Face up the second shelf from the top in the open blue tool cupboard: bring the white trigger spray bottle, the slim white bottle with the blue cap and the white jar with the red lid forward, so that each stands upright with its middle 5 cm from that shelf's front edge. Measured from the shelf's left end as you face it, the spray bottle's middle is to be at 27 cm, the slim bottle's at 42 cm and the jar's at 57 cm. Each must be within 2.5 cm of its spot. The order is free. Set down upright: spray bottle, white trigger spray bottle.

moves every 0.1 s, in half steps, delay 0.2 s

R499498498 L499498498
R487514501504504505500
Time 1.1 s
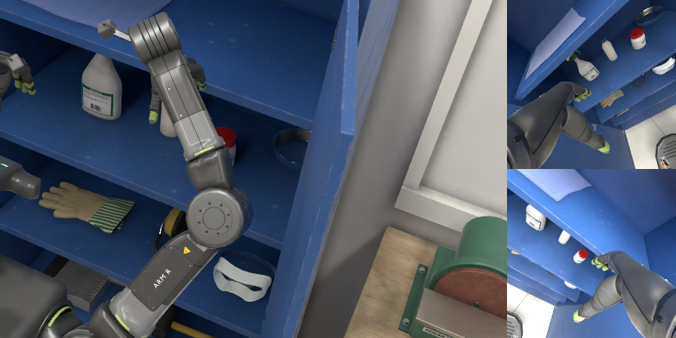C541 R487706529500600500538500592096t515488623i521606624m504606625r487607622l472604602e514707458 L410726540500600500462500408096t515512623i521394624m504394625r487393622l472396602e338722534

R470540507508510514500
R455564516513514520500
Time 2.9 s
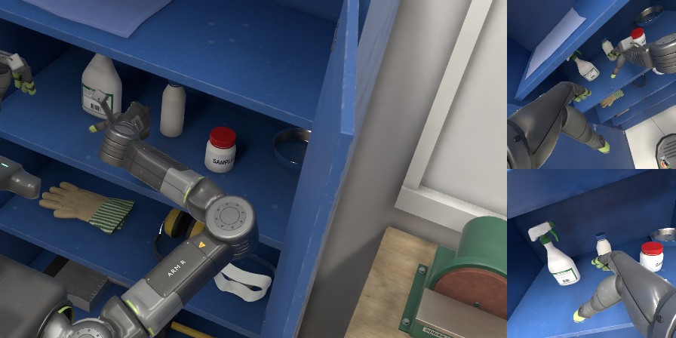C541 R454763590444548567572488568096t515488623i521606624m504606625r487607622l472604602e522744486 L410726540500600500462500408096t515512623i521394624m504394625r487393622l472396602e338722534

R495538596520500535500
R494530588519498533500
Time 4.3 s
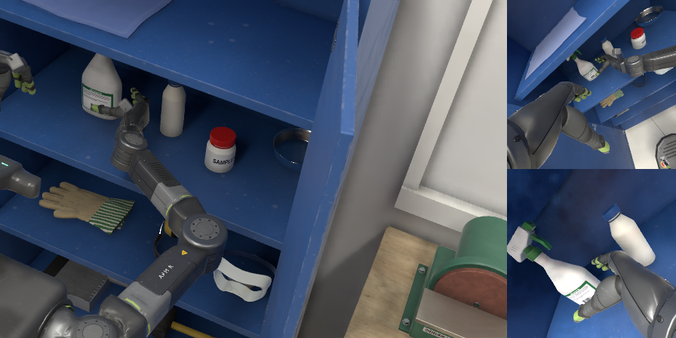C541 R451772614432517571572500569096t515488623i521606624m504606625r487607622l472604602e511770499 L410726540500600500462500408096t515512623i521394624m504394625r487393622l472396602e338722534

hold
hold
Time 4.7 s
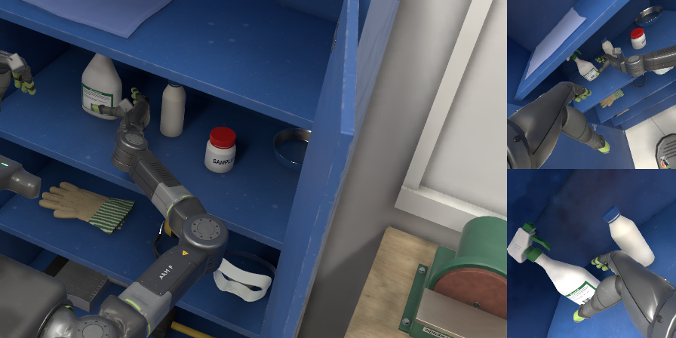C541 R452771614432517571572500569096t515488623i521606624m504606625r487607622l472604602e511770499 L410726540500600500462500408096t515512623i521394624m504394625r487393622l472396602e338722534

R474512560500484500500
R472514565500484500500
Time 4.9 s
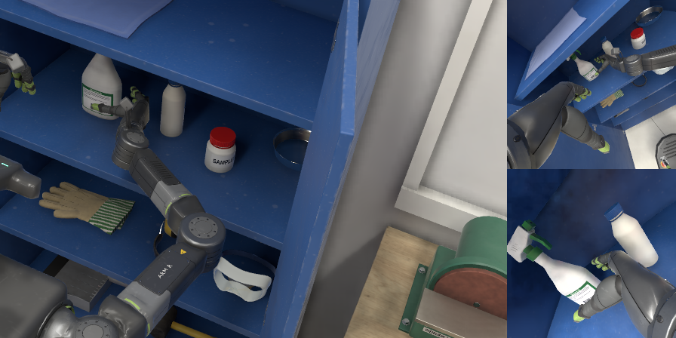C541 R450772619429517568569500572096t515488623i521606624m504606625r487607622l472604602e507770502 L410726540500600500462500408096t515512623i521394624m504394625r487393622l472396602e338722534

R471512557500484500500
R469506543500486500500
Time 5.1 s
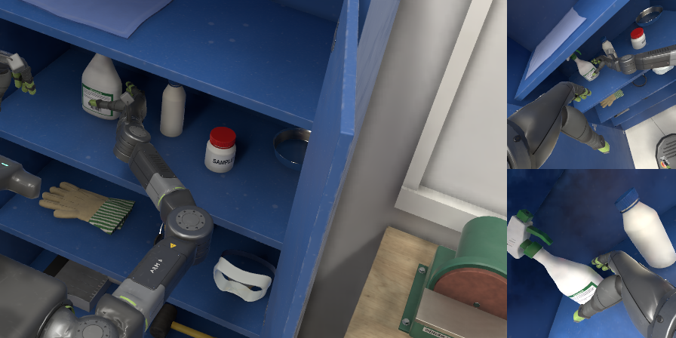C541 R447774626425518563565500576096t515488623i521606624m504606625r487607622l472604602e499768505 L410726540500600500462500408096t515512623i521394624m504394625r487393622l472396602e338722534

R473502528500490500500
R480496518502494499500
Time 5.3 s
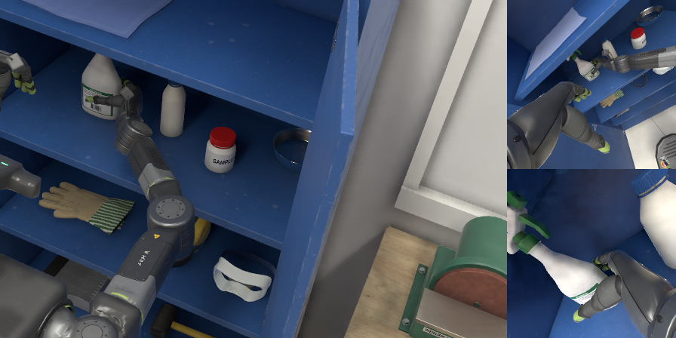C541 R442776631421518558559501581096t515488623i521606624m504606625r487607622l472604602e490765508 L410726540500600500462500408096t515512623i521394624m504394625r487393622l472396602e338722534

R491492509502496499500
hold
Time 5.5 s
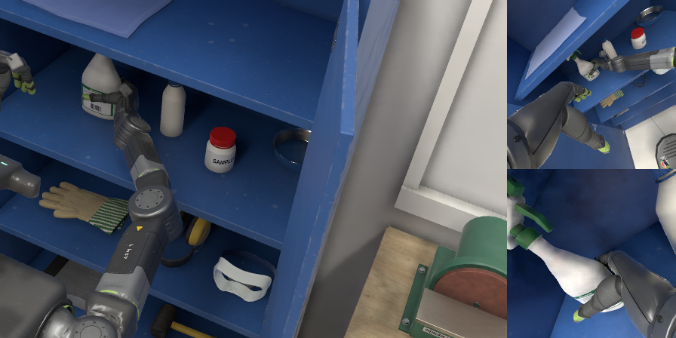C541 R440776633420517557558500582096t515488623i521606624m504606625r487607622l472604602e483762510 L410726540500600500462500408096t515512623i521394624m504394625r487393622l472396602e338721533

hold
hold
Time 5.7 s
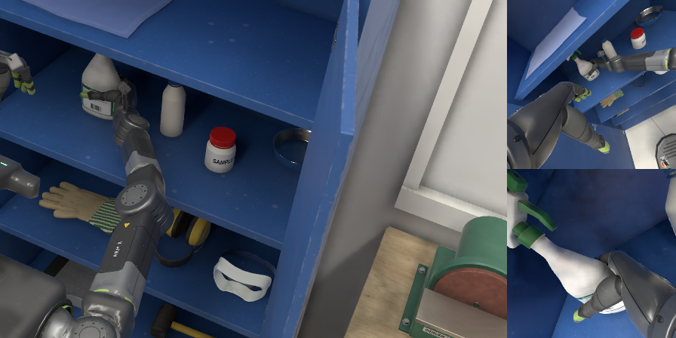C541 R440775634419517556557500582096t515488623i521606624m504606625r487607622l472604602e480761510 L410726540500600500462500408096t515512623i521394624m504394625r487393622l472396602e338721533

hold
hold
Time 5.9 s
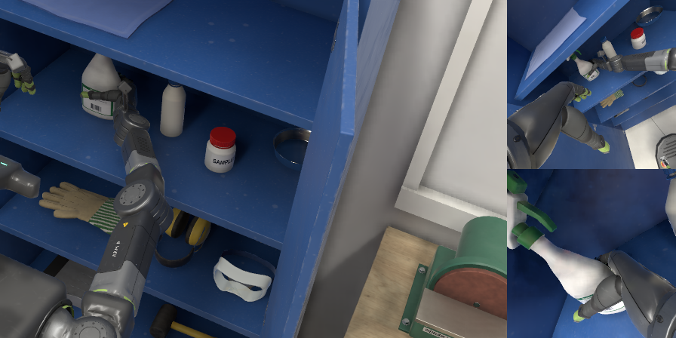C541 R440775634419517556557500582096t515488623i521606624m504606625r487607622l472604602e480761510 L410726540500600500462500408096t515512623i521394624m504394625r487393622l472396602e338721534

hold
R497498493
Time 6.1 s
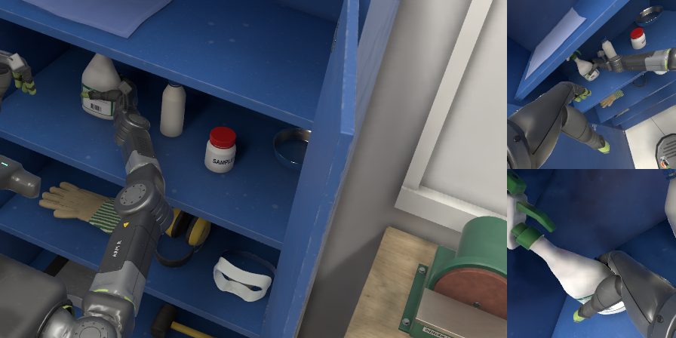C541 R440775634419517556557500582096t515488623i521606624m504606625r487607622l472604602e480761510 L410726540500600500462500408096t515512623i521394624m504394625r487393622l472396602e338721533

hold
hold
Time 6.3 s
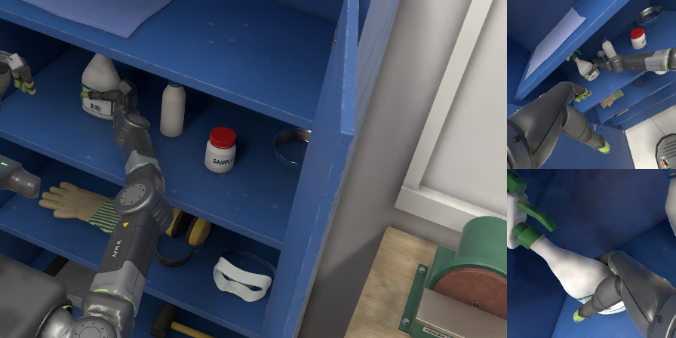C541 R439775633419518556557500582096t515488623i521606624m504606625r487607622l472604602e481761510 L410726540500600500462500408096t515512623i521394624m504394625r487393622l472396602e338722533

hold
hold
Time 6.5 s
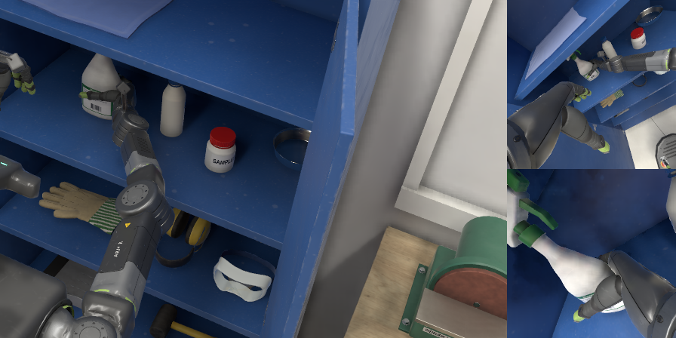C541 R439776633419518556557500582096t515488623i521606624m504606625r487607622l472604602e481761510 L410726540500600500462500408096t515512623i521394624m504394625r487393622l472396602e338722534

Rt500502501i500498501m500497500r500497500l500498501
Rt500505501i500495501m500495500r500495500l500497502
Rt500504501m500495500r500495500
Rt500506501i500494500m500495500r500495500
